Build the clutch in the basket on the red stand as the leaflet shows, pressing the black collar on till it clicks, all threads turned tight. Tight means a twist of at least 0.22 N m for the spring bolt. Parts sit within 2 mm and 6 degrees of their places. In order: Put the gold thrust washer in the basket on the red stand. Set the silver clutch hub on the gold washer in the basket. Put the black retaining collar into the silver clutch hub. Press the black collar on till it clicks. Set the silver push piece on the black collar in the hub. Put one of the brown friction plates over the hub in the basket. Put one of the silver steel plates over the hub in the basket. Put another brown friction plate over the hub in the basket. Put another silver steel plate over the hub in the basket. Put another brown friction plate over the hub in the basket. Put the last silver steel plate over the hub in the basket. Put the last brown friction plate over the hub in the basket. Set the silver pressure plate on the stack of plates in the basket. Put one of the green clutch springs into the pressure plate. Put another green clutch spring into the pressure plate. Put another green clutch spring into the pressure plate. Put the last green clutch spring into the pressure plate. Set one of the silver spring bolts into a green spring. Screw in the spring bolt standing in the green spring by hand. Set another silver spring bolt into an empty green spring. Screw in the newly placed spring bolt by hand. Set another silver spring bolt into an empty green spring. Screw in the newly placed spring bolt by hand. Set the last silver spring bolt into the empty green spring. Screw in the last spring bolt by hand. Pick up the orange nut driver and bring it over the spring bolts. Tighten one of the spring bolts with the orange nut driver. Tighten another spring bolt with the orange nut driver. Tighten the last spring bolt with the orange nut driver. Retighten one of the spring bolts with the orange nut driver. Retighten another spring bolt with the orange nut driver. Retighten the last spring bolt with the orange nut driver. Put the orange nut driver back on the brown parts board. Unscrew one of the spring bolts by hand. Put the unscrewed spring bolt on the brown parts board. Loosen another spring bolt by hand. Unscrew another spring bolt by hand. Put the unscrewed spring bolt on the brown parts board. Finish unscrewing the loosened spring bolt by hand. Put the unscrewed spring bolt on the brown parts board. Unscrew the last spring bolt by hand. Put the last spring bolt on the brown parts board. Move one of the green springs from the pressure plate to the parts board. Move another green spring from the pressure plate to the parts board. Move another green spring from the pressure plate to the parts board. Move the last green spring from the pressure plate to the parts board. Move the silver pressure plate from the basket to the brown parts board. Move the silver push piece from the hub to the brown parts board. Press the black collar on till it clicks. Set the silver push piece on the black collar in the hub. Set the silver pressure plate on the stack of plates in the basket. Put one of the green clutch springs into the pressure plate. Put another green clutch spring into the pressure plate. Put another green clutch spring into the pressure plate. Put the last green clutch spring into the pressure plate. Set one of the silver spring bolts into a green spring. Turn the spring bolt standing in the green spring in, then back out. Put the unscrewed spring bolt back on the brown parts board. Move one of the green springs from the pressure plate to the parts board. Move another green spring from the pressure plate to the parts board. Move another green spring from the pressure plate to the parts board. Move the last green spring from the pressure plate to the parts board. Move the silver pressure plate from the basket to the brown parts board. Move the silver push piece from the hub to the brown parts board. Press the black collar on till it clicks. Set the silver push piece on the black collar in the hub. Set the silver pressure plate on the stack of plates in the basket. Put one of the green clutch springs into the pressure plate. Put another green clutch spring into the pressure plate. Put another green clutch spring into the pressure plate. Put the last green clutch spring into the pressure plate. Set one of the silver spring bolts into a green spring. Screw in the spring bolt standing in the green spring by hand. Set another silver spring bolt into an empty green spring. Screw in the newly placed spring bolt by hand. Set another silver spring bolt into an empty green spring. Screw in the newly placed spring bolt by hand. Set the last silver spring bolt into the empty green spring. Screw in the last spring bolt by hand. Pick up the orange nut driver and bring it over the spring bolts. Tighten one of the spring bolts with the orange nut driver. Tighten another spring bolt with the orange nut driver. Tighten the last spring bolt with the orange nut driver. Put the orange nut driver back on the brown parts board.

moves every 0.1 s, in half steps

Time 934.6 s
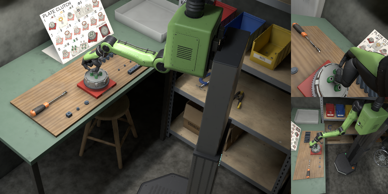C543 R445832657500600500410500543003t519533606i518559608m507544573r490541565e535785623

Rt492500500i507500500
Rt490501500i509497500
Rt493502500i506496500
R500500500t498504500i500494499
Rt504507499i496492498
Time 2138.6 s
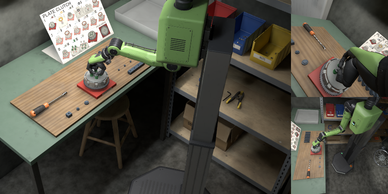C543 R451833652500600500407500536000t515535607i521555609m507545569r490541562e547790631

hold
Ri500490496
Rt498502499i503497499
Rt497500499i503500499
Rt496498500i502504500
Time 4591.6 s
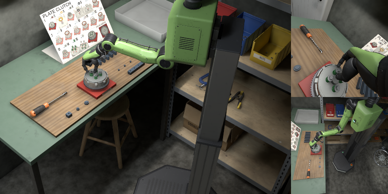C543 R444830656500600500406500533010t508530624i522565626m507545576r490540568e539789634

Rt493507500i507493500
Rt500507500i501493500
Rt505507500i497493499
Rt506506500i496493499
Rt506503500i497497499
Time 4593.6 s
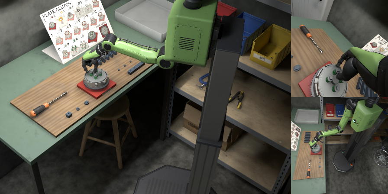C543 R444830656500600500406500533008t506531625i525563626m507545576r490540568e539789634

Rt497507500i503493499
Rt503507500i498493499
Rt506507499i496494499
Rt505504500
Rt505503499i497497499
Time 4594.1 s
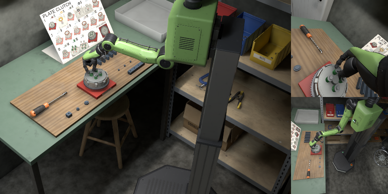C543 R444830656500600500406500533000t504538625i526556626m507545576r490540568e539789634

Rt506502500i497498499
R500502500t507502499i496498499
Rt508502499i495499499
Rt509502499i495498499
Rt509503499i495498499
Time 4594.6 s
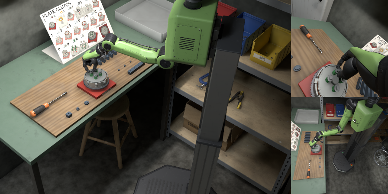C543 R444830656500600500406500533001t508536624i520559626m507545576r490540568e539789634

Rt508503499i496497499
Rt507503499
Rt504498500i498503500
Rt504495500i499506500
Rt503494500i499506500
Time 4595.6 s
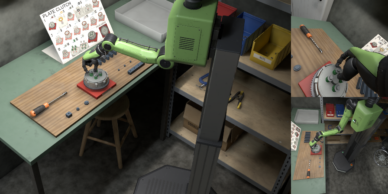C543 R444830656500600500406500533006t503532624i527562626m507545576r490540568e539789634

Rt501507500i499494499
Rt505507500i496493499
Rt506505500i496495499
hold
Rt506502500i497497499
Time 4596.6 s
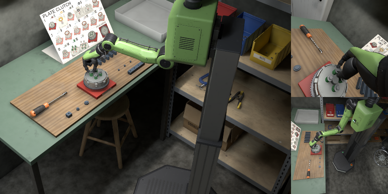C543 R444830657500600500406500533003t510534625i518560626m507545576r490540568e539789634

Rt508504499
Rt505500500i498501500
Rt504498500i499503500
Rt503496500i499505500
Rt501497500i501504500
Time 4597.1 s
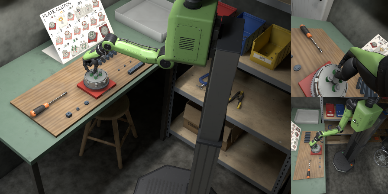C543 R444830656500600500406500533009t515530625i515564626m507545577r490540568e539789634

Rt494499500i505502500
Rt489502500i511498500
Rt487506500i512494500
Rt492507500i508493500
Rt498507499i501493499
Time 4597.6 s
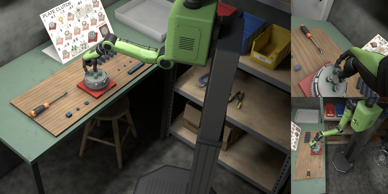C543 R444830656500600500406500533002t501534625i529559626m507545576r490540568e539789634

Rt504508499i497493499
Rt506507499i496494499
Rt506503500i497496499
Ri497497499
Rt506502500i496498499
Rt507502499
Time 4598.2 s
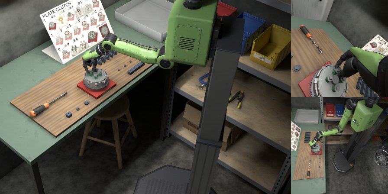C543 R444830656500600500406500533000t504538625i524557626m507545576r490540568e539789634

Rt508502499i495498498
Rt509502499i495497498
Rt510503499i495497498
Ri496496499
Rt508504499
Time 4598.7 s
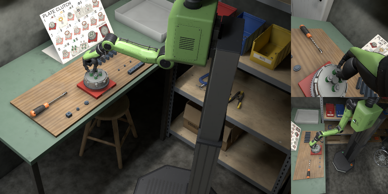C543 R444830657500600500406500533003t511534625i516560626m507545576r490540568e539789634

Rt505498500i499502500
Rt503495500i499505500
hold
Rt496497500i503503500
Rt490501500i509499500
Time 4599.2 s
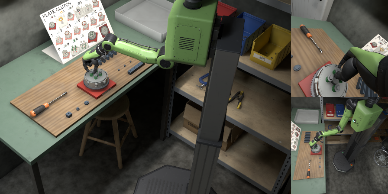C543 R444830656500600500406500533010t515529625i516565626m507545577r490540568e539789634

R500500500t487505500i513496500
Rt489507500i511494500
Rt496507500i504494500
Rt502507499i498493499
Rt506508499i495493498
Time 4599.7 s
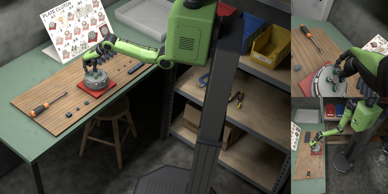C543 R444830656500600500406500533000t502537625i528557626m507545576r490540568e539789634

Rt506504500i496495499
Ri497497499
Rt506502500i497497499
Rt507502499i497497498
Rt508502499i496498499
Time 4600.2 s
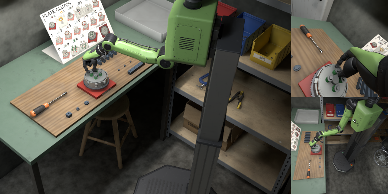C543 R444830656500600500406500533000t505537625i524558626m507545576r490540568e539789634

Rt509502499i495498499
Rt509503499i494497499
Rt509504499
Rt508505499i497496499
Rt505500500i498501500
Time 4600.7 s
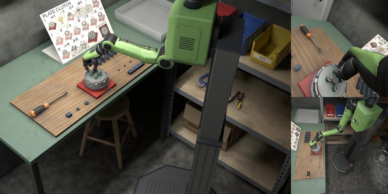C543 R444830657500600500406500533004t512533625i516561626m507545576r490540568e539789634

Rt504497500i499503500
Rt503495500i499505500
Rt500497500i502504500
Rt493500500i507501500
Rt487504500i511497500
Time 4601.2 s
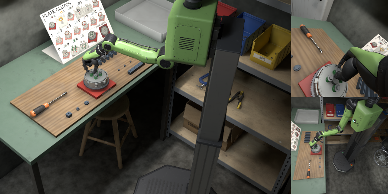C543 R444830656500600500406500533011t513529625i518565626m507545576r490540568e539789634

Rt487507500i511494500
Rt493507499i507493499
Rt500507499i501493499
Rt505507499i497493499
Rt506506500i496494499
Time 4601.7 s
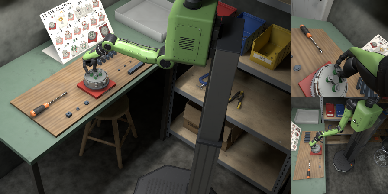C543 R444830656500600500406500533000t503538624i527556626m507545576r490540568e539789634

Rt505503500i496496499
Rt506502500i497497499
Ri496498499
Rt508501499i496498498
Rt509501499i495498498
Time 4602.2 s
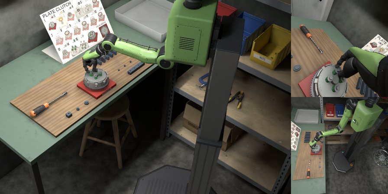C543 R444830656500600500406500533000t505537625i523558626m507545576r490540568e539789634

Rt509502499i495497498
Rt509503499i495497499
Rt509504499
hold
Rt504498500i499502500
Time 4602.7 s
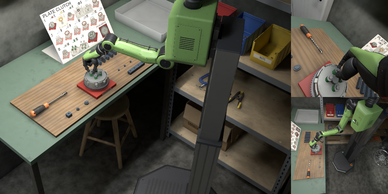C543 R444830657500600500406500533004t513534624i516561626m507545576r490540568e539789634

Rt503495500i499505500
Rt501495500
Rt495498500i504503500
Rt489502500i510499500
Rt487506500i513495500
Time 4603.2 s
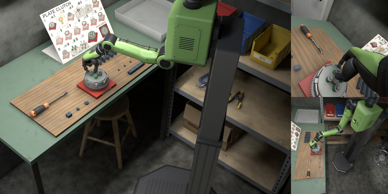C543 R444830656500600500406500533011t510529625i520565626m507545576r490540568e539789634

Rt491507500i509493500
Rt497507500i503493500
Rt503507500i497493499
Rt505507499i495493498
Rt506504500i496496499
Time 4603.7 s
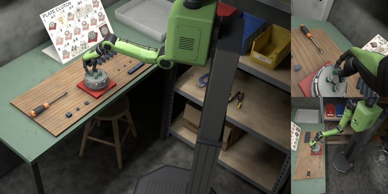C543 R444830656500600500406500533000t503538625i526556626m507545576r490540568e539789634

hold
Rt506502500i497497499
Rt507502499i496497498
Rt508501499i495498498
Rt509502499i495497498
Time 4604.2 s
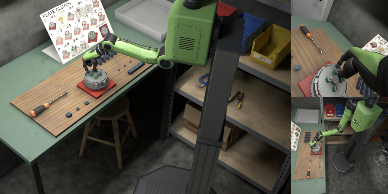C543 R444830656500600500406500533001t506536624i522559626m507545576r490540568e539789634

Rt509503499i495497499
Rt509504499
R500502498t508505499i498496499
Rt505499500i499501500
Rt504496500i499504500
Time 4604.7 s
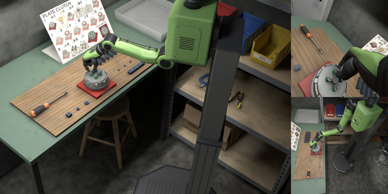C543 R444830656500600500406500533005t513533625i516561626m507545576r490540568e539789634

Rt503495500i499505500
Rt498497500i502503500
Rt491500500i507500500
Rt487504500i512496500
Rt488507500i511494500
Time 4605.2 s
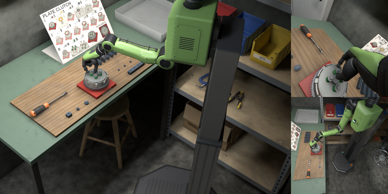C543 R444830656500600500406500533009t507530625i522564626m507545576r490540568e539789634

Rt495508499i506494499
Rt501508499i499493499
Rt505507499i496493499
Rt506504500i496495499
hold
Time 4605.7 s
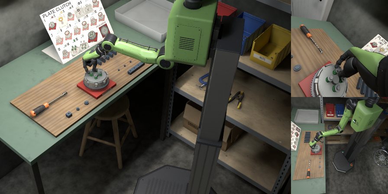C543 R444830656500600500406500533000t503538624i526556626m507545576r490540568e539789634

Rt506502500i497497499
Rt507502500i497498499
Rt508502500i496498499
Rt509502499i495498498
Rt509503499i494497499
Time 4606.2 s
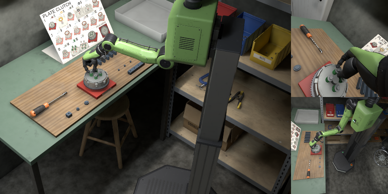C543 R444830656500600500406500533002t507535625i520560626m507545576r490540568e539789634

Rt510503499i495496499
Ri497496499
Rt506500500i498500500
Rt504498500i499503500
Rt503496499i499505499
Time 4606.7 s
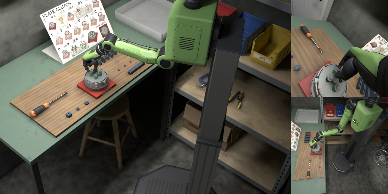C543 R444830656500600500406500533008t514531625i515562626m507545577r490540568e539789634

Rt501497499i501504499
Rt494499500i506502500
Rt488503500i510498500
R500498500t487506500i512494500
Rt492507500i508493500
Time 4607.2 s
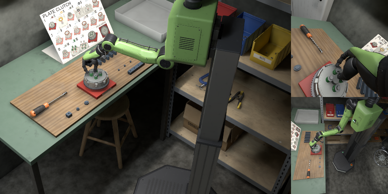C543 R444830656500600500406500533006t503532625i527562626m507545576r490540568e539789634

Rt498507500i502493500
Rt504507500i497493499
Rt506507499i495493498
Rt506504500i497496499
Ri497497499
Rt506502500i497498499
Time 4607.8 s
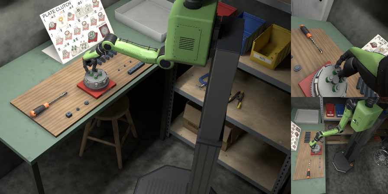C543 R444830656500600500406500533000t504538625i525556626m507545576r490540568e539789634

Rt507501499i496498499
Rt508501499i495498499
Rt509502499i495498499
Rt509503499i495497498
Rt509504499
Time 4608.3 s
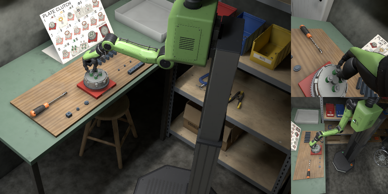C543 R444830656500600500406500533002t509535624i518559626m507545576r490540568e539789634

Ri498497499
Rt505498500i498503500
Rt504495500i499506500
Rt502494500i499506500
Rt497497500i503504500
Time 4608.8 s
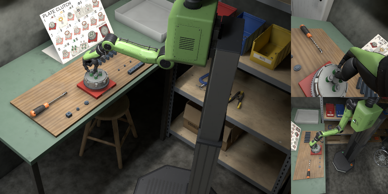C543 R444830656500600500406500533009t515530624i515564625m507545577r490540568e539789634

Rt490501500i508499500
Rt487505500i512495500
Rt489507500i511494500
Rt496507500i505494500
Rt502507500i499493500
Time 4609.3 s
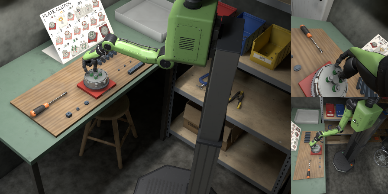C543 R444830656500600500406500533002t501535625i529559626m507545576r490540568e539789634

Rt506507499i495493499
Rt506504500
Ri497497499
Rt506502500i497498499
Rt507502500i497498499
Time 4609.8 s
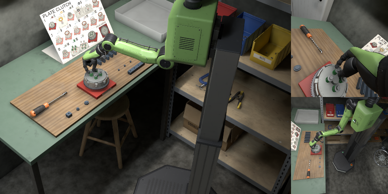C543 R444830656500600500406500533000t504537625i524557626m507545576r490540568e539789634

Rt508502499i496498499
Rt509502499i495498499
Rt509502499i495498499
Rt508502499i495497499
Rt508503499i497497499
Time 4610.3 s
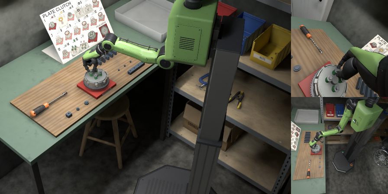C543 R444830656500600500406500533002t511535624i517559626m507545576r490540568e539789634

Rt505498500i498502500
Rt504495500i499505500
Rt503494500i499507500
Rt499496500i501505500
Rt493499500i507501500
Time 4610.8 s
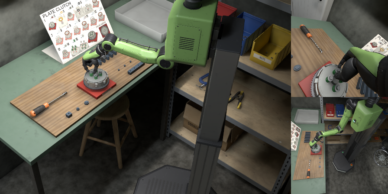C543 R444830656500600500406500533011t514529624i516565626m507545576r490540568e539789634

R500500500t488503500i512497500
Rt488506500i512494500
Rt492507500i506493500
Rt499508500i500493499
Rt504508500i496493499
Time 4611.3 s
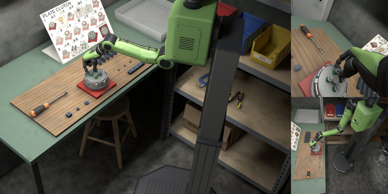C543 R444830656500600500406500533000t502537625i527557625m507545576r490540568e539789634

Rt506507500i496494499
Rt506503500i497497499
Ri497497499
Rt507501499i497498498
Rt508501499i496498498
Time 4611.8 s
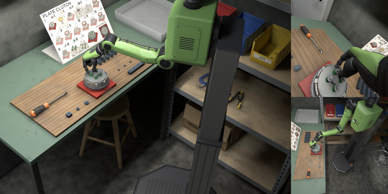C543 R444830656500600500406500533000t505537624i524558626m507545576r490540568e539789634

Rt509501499i495498498
Rt509502499i495498499
Rt509503499i495497499
Rt508504499
Rt507504499
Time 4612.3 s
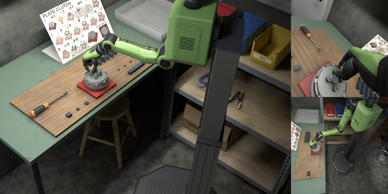C543 R444830656500600500406500533002t512535624i516559625m507545576r490540568e539789634

Rt504497500i499503500
Rt504494500i499506500
Rt501494500
Rt495497500i504503500
Rt489502500i510499500
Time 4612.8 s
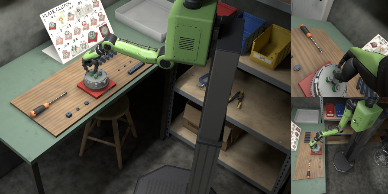C543 R444830656500600500406500533011t512529624i518565625m507545576r490540568e539789634

R500498500t487506500i512495500
Rt491508500i509493500
Rt497507500i503493500
Rt503507500i498493500
Rt505507500i495494499
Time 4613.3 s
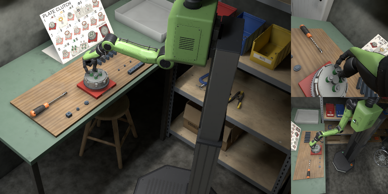C543 R444830656500600500406500533000t503538624i527556626m507545576r490540568e539789634

Rt506504500
Rt505502500i497497499
Rt506501500i497498499
Rt507501500i497499499
Rt508501499i496499499
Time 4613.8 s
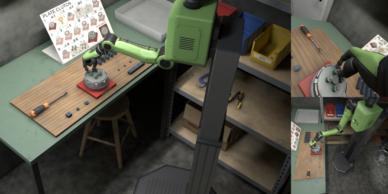C543 R444830656500600500406500533000t506537625i523557626m507545576r490540568e539789634

Rt508501499i495499499
Rt509502499i495498499
Rt508502499i496498499
Rt508502499
Rt505496501i498504501
